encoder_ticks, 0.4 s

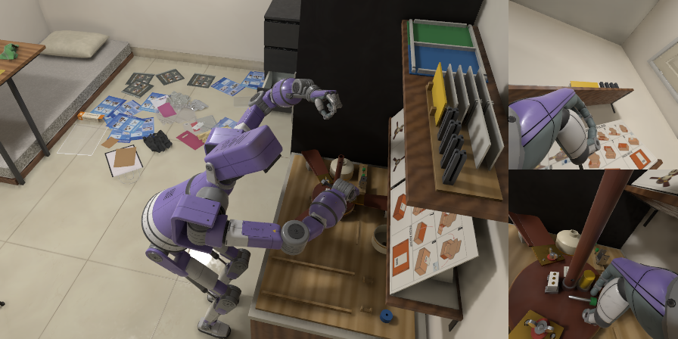R joints 116 -4 -84 62 84 -54 9, 554 220 871, -12 8 -99, 52 85 0, 16, tips 15 25 124, 15 68 125, 6 44 74, -10 40 66. L joints 127 84 -51 114 134 -29 -3, 458 209 1312, 48 -77 -42, -45 20 -87, 0, tips 17 -39 106, 19 -51 108, 7 -44 68, -10 -41 61. Torso joints 327. Base. Camera 454 -946 2181, -17 69 -71, 97 23 -1
3368,2005,1088,2756,3002,1433,2151,16,15,25,124,15,68,125,6,44,74,-10,40,66,3497,3002,1464,3342,3567,1715,2015,0,17,-39,106,19,-51,108,7,-44,68,-10,-41,61,327,0,0,2048

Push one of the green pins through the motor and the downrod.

3359,2057,1086,2833,2970,1445,2268,16,15,26,125,15,68,126,6,44,73,-10,41,66,3497,3002,1463,3342,3567,1715,2015,0,18,-41,105,20,-49,107,7,-44,69,-10,-41,62,327,0,0,2048
